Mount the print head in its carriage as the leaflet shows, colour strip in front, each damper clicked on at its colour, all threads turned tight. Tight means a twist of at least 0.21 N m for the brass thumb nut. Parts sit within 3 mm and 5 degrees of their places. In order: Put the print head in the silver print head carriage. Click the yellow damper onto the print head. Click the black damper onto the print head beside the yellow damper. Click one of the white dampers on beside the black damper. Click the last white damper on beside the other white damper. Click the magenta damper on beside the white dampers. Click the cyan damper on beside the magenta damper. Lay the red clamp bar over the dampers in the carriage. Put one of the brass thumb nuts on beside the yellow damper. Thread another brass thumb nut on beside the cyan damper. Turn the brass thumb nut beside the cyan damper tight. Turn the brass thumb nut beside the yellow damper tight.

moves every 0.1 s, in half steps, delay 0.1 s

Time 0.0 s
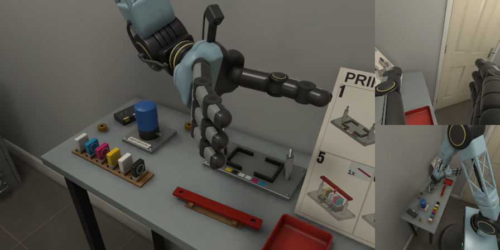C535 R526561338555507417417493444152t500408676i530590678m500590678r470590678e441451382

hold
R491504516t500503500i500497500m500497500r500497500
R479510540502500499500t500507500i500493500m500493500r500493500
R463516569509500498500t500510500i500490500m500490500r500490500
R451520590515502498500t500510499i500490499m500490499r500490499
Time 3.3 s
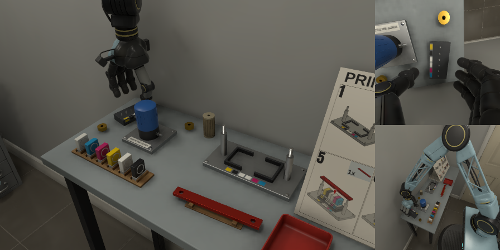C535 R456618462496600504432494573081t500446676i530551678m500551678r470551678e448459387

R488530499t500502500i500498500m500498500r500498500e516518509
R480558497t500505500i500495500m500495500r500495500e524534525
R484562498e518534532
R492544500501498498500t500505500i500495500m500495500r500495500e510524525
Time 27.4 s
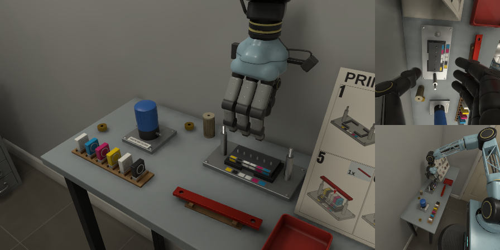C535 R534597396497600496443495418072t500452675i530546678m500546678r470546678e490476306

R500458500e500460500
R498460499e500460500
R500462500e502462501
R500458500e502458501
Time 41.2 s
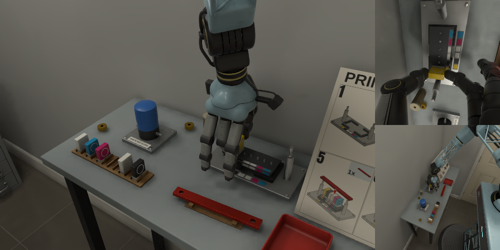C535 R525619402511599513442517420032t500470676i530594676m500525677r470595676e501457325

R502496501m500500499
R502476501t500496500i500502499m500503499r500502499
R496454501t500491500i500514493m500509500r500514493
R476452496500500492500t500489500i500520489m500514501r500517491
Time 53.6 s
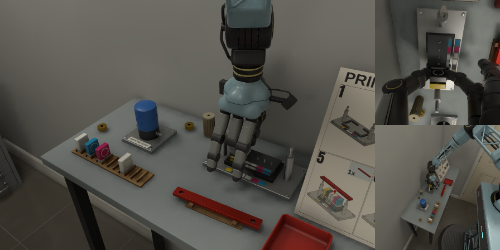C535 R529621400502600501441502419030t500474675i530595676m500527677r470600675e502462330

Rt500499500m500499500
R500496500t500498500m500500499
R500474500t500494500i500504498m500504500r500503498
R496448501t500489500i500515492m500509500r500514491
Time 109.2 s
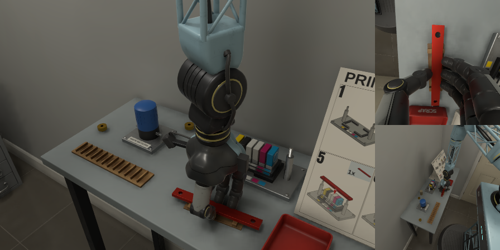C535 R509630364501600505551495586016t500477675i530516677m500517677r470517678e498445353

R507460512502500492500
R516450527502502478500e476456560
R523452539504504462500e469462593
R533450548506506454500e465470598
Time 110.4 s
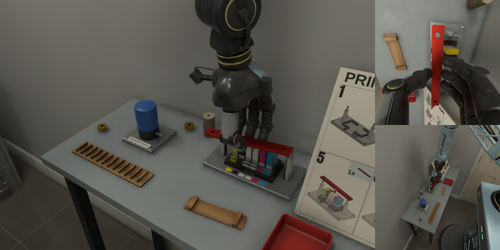C535 R528605390510599506557490581016t500477675i530516677m500517677r470517678e487427369

R518506519497500512500
R506504508499500504500
hold
hold
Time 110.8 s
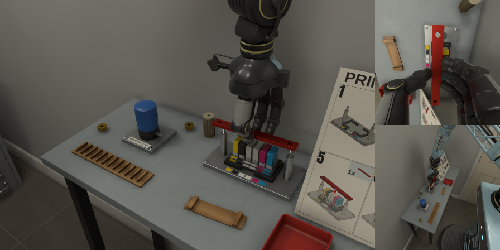C535 R531605393503600504558495581016t500477675i530516677m500517677r470517678e489430370

hold
hold
hold
R501500502
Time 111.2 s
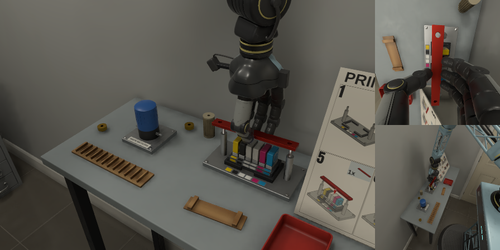C535 R531605393503600504558495581016t500477675i530516677m500517677r470517678e489429370

R505502505
R506506508
R506506508
R506504508501502498500
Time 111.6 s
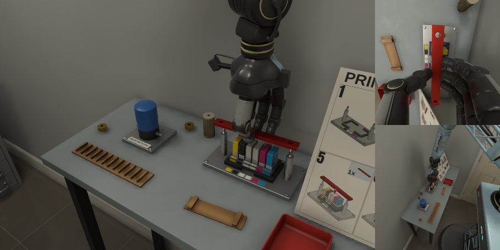C535 R532606394503600504558495581016t500477675i530516677m500517677r470517678e489431371

R506504508
R504504507
R504506507502500499500
R501508504
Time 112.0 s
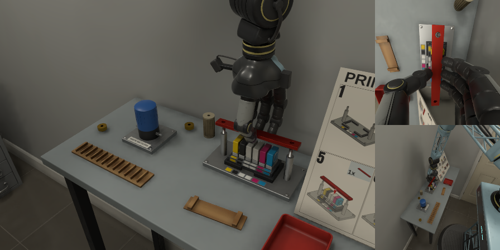C535 R534607396504600505559494581016t500477675i530516677m500517677r470517678e489432371

R500510500500500500500
R500510500
R500510500
R500510500
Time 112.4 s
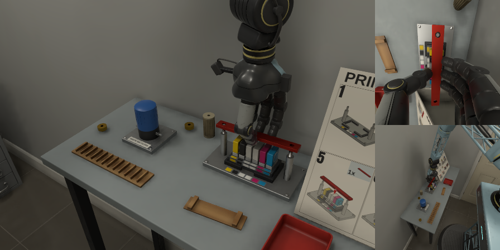C535 R534610396504600505559494581016t500477675i530516677m500517677r470517678e490434372

R500510500
R500510500
R500510500
R500510500
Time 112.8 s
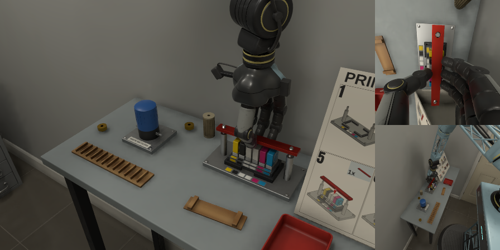C535 R534612396504600505559494581016t500477675i530516677m500517677r470517678e491436372

R498510499
R498510499
R498514499
R500500500
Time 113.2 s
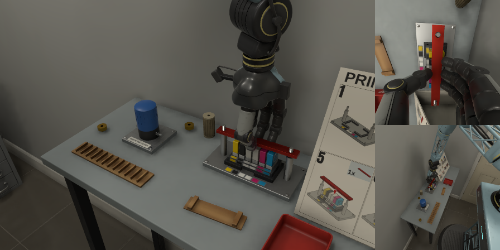C535 R534613396504600505559493581016t500477675i530516677m500517677r470517677e491437372

hold
hold
hold
hold
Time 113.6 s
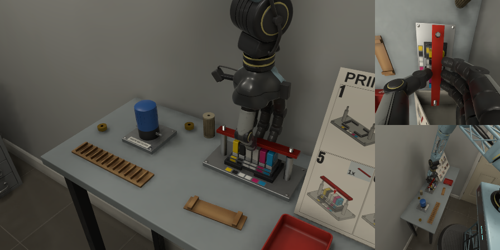C535 R534613396504600505559494581016t500477675i530516677m500517677r470517677e491437372

hold
Rt500515494i500492497m500492497r500492497
Rt500503499i500498500m500498500r500498500
Rt500499500i500501500m500501500r500501500
hold
Rt500499500i500501500m500501500r500501500
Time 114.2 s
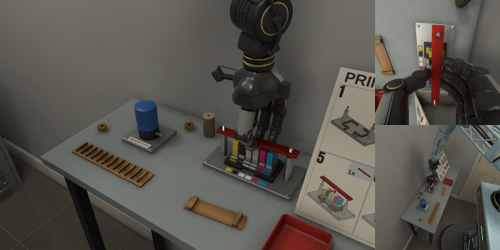C535 R534613396504600505559494581020t500475675i530518678m500518678r470518678e491437372

R498496499
R497480497501500496500t500496500i500504500m500504500r500504500
R493462494503500490500t500491500i500511500m500510500r500510500
R485464486504500478500t500488501i500514500m500513500r500513500
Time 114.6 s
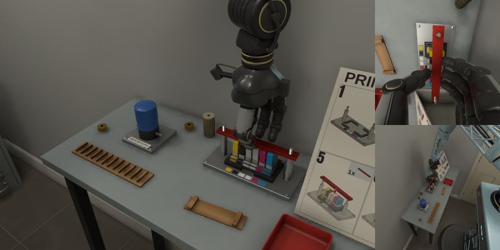C535 R533608395509599506558489580031t500470675i530525678m500524678r470525678e489433372

R479476478507500467500t500490501i500512500m500512500r500512500
R478488475507502465500
R480494476505502472500t500498500
R488500484502500484500
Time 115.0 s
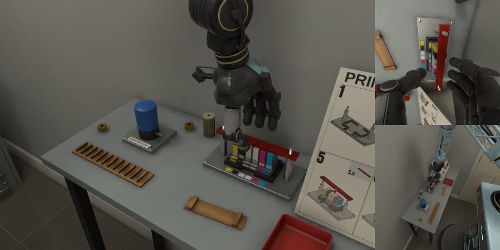C535 R530605391529595511555474579048t500463676i530534678m500534678r470534678e485427376

R495500495i500501500
hold
R500500500
hold
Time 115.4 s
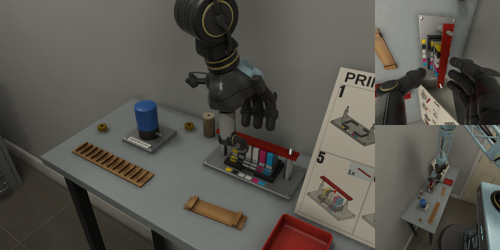C535 R529605390532594511554472579048t500463676i530534678m500534678r470534678e485427378

Rt500495502i500510502m500506502r500510502
Rt500478506i500529503m500522505r500532505
Rt500461504i500562495m500541503r500561496
Rt500452499i500570484m500544499r500569483
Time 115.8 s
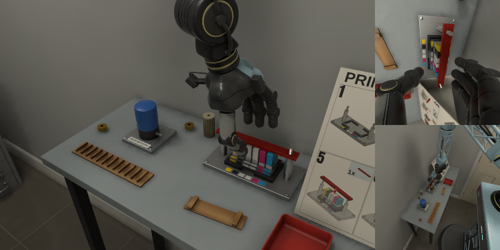C535 R529606390532594511554473579088t500445681i530566681m500556683r470567683e484427378

Rt500465496m500535495
Ri500525487r500524487
Rt500489496i500515489r500515489
Rt500494497i500510492m500502499r500511491
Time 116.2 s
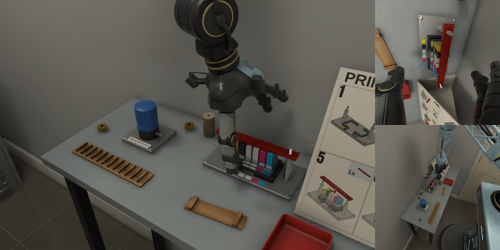C535 R529606390532594511554473579152t500408677i530621661m500590678r470619662e484427378

Rt500498499m500499500
R486500513504508499500t500504499m500495500
R469502529508518500500t500508500m500492500
R461502535514532502500t500510499m500491499
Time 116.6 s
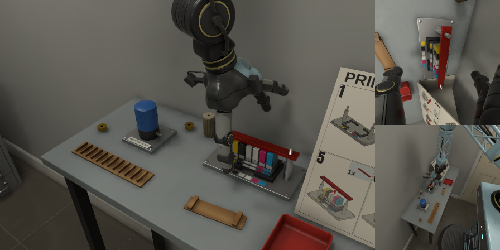C535 R526606393532594512559470575149t500412677i530624657m500585678r470624657e484427379

R460502535520546503500t500510499m500491499
R466502528524554504500t500509499m500490500
R469502523524556504500t500507499m500490500
R471502521526556505500t500506500m500489500
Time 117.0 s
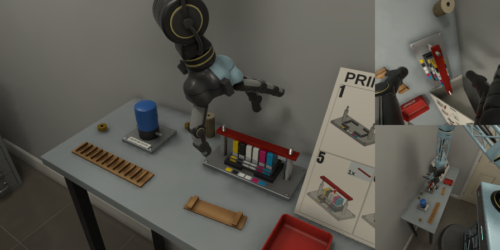C535 R518606400535593514585462536123t500425676i530624657m500571678r470624657e484427379

R472502519528554505500t500507500m500489500
R472502519529554508500t500507500m500489500
R474500520528554510500t500508500m500489500
R473502524526554511500t500508500m500489500
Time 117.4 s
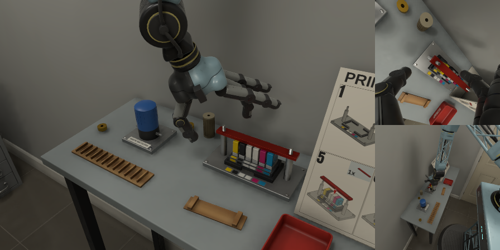C535 R513606403536592517593464495104t500431676i530624657m500559678r470624657e489429368

R475502524526554511500t500508500m500489500e523520446
R477502525524556513500t500509500m500488500e522522450
R477500525523556515500t500509500m500488500e517520459
R478500527521556516500t500509500m500488500e511516474
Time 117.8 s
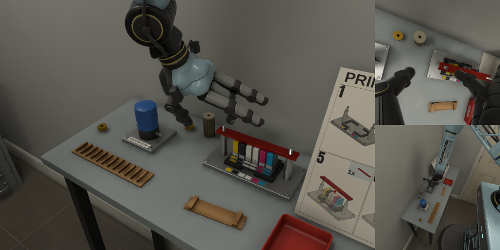C535 R507607409535592518584478451081t500440676i530624657m500545678r470624657e493433359

R478502529518556517500t500509500m500489500
R480504530514556518500t500509500m500495500
R481504530512558518500t500510500m500495500
R482504537508558517500t500511500
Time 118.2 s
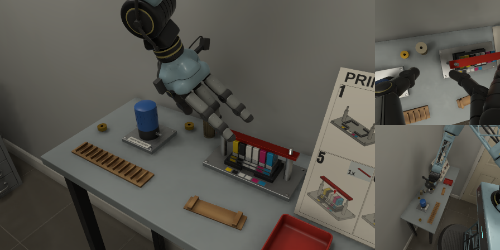C535 R503607415530594514557494418062t500451676i530624657m500536678r470624657e494436359

R481506540504558516500t500512500e495508540
R476514560500550515500t500507500m500499500e492518562
R468526578497538512500t500504499i500499501m500491498r500498502
R471544585496522507500t500501500i500500499m500499500r500501500
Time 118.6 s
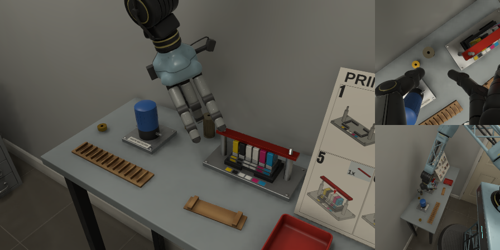C535 R496612429523597504521499402046t500461676i530624658m500529677r470624657e492440372

R477560579t500504500
R486564552t500505499i500500499m500497499r500499501
R497556528t500501500i500503497m500502501r500499500
R501534511t500502500r500501499
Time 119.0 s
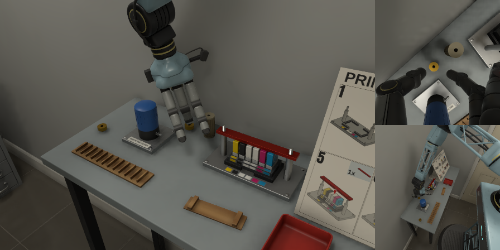C535 R494623439522597503519498402042t500464675i530619662m500529677r470622659e492453384

Rr500503497
R500500500m500502500r500503497
Rr500504496
hold
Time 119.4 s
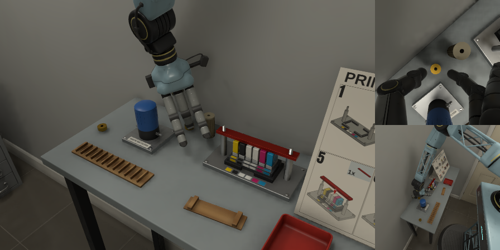C535 R494625440522597503520499402045t500465676i530620661m500533678r470621660e492455385

R501502502r500503497
R505504505
R504506507502500501500
R503508505r500503497
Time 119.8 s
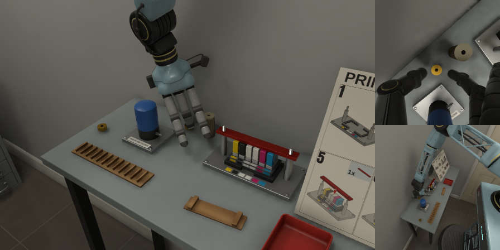C535 R494626441522597504520499402045t500465676i530620661m500533678r470620661e492456385

R502510501
R500512500r500503497
R499512502r500503497
R500510500r500503497
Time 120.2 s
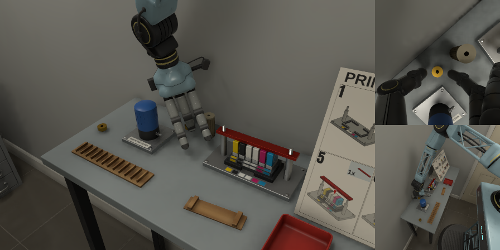C535 R495628441522597504520500402045t500465676i530620661m500533678r470618663e492458385

R500508500r500503497
R500508500
R500508500
R500508500
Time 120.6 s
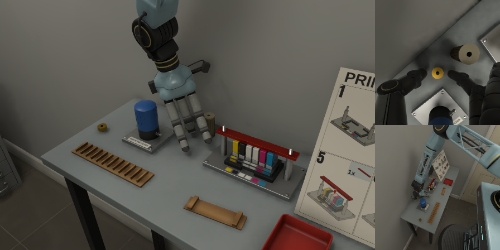C535 R495630441522597504520500402045t500465676i530620661m500533678r470616665e492460386

R498506499
R498506499r500506495
R500500500
hold
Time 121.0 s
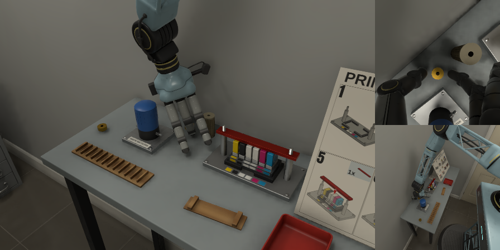C535 R495631441522597504520500402045t500465676i530620661m500533678r470618663e493460386

Rr500505496
Rr500505496
Rr500505496
Rr500504496
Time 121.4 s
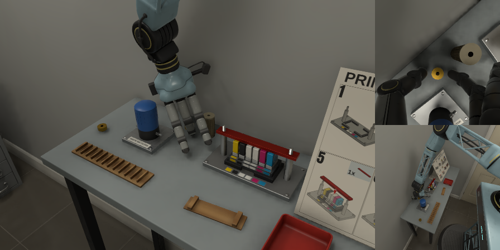C535 R495631441522597504520500402045t500465676i530620661m500533678r470623659e493460386

Rt500501500m500499500
Rt500504500m500496500r500502498
R498502499t500507500m500492500
Rt500510500m500490500
Rt500511500m500489500
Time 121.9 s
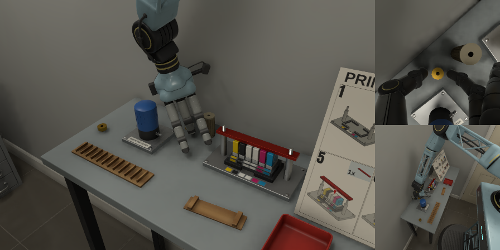C535 R495631441522597504520500402036t500469676i530620661m500528678r470621660e493460386

Rt500505500m500499500
Rt500504499i500504497m500493498r500502498
Rt500507497i500500499m500487495r500499501
Rt500512496i500496503m500481493r500495504
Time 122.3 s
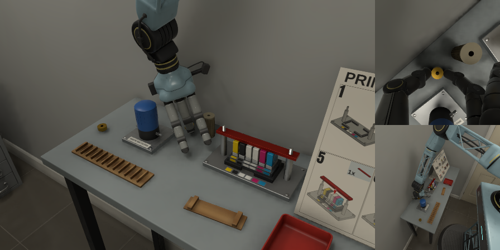C535 R495631441522597505520500402024t500474676i530621660m500522678r470621660e493460386

Ri500492506r500492506
Rt500512496i500492506r500492506
Ri500492506r500492506
Ri500492505m500483494r500492505
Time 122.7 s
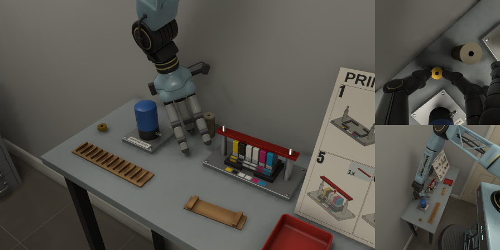C535 R495631441522597504520500402021t500475675i530613666m500520677r470613667e493461386

Ri500492505r500494504
Ri500492505
R501500498i500492505r500496502
R500480494501500498500
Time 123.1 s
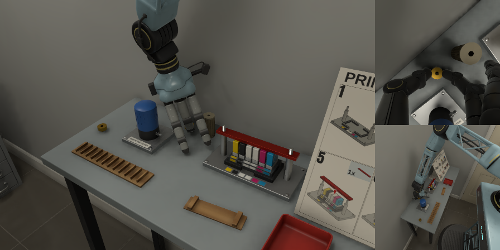C535 R495631441522597504520500402021t500475675i530604672m500520677r470606671e493460386

R498456485503500497500t500511497m500485495
R498446468512502495500t500507498m500491497r500496502
R502452453519504493500t500504499m500493498r500496502
R504458445523506490500t500505499m500491497e525478399
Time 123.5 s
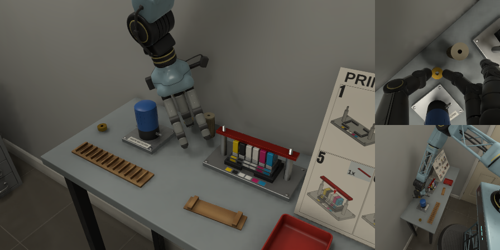C535 R494622436525596510519505402022t500476675i530599675m500521678r470601674e495453374

R507456444523508490500t500507498m500488496r500497501e517474407
R517448428514512493500t500509497m500487495e508458409
R533444416504516499500t500510496m500485494r500497501
R541458432495514505500t500511496m500483493r500497501
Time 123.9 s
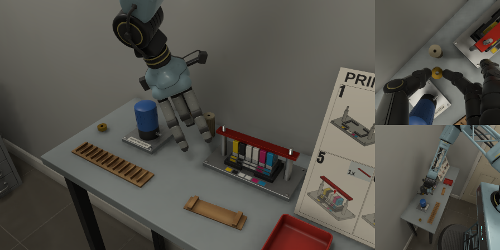C535 R499610420532593519510517402021t500476675i530599675m500520678r470597675e497444355

R538472460485510508500t500511496m500482493
R535478478481510509500t500510497m500484494
R534478480480510511500t500511496m500482493
R537478477483508510500
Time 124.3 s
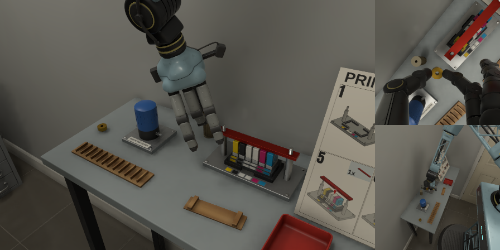C535 R506606413528596508503508400021t500476675i530599675m500520678r470594676e490431365

R537488477488506507500
R533500478490504506500
R520504487t500509497m500485494
R507500498498500501500t500510497m500483494
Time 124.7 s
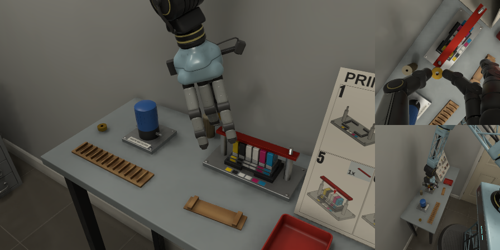C535 R513604408523597499499500400021t500476675i530599675m500520678r470594676e486426374

Rt500509497m500485494
Rt500505499m500491497
Rt500504499m500493498
hold
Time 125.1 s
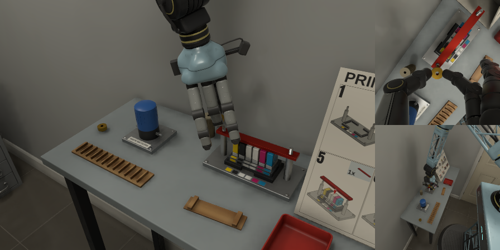C535 R513604408522597499499499400022t500475676i530599675m500520678r470594676e485426375

R500500500i500500499
Rr500501500
Ri500499500
Ri500497501
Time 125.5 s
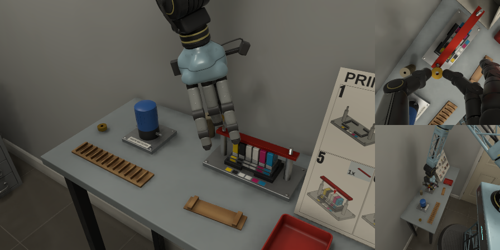C535 R513604408522597499499499400022t500475676i530598675m500521678r470596676e485426375

hold
R504500499501500498500
R509502498
R511502497501500498500
R511500499501500496500
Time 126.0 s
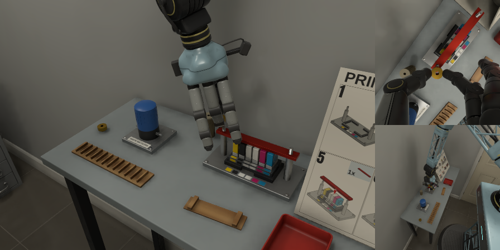C535 R514605407523597499499499400022t500475676i530596676m500521678r470596676e486427374

R509500498
R504504499
R502506501
R500506500
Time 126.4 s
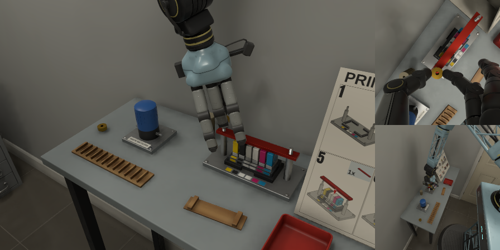C535 R516605407525597499499500400022t500475676i530596676m500521678r470596676e487428374

R500504500
R500504500
R500506500
R500508500
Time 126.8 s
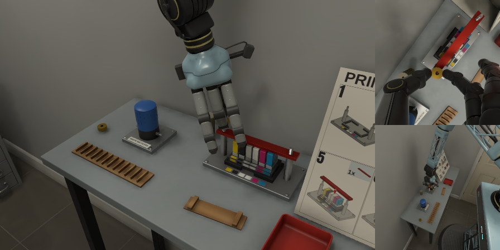C535 R516606407525597499499500400022t500475676i530596676m500521678r470596676e487429373

R500510500
R500510500
R500508500
R500506500
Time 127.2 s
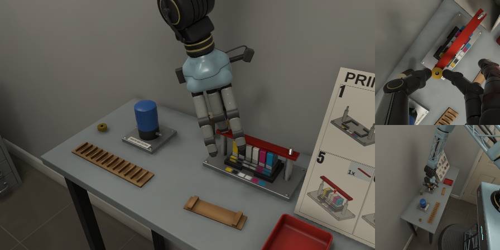C535 R516609407525597499499500400022t500475676i530596676m500521678r470596676e488431373

R498506499t500505498m500491497
Rt500507498m500489496
R500500500t500508498m500488496r500499500
Rt500508497m500487495
